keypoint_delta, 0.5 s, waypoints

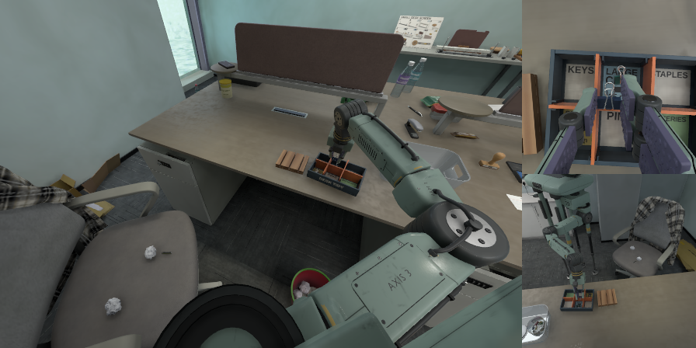R 303 489 580, 20 92 35, 87 0 -49, 22. Base. Camera 1336, 0 72 70, 100 0 0

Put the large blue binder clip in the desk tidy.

R523500511525500488487500508 B500500500
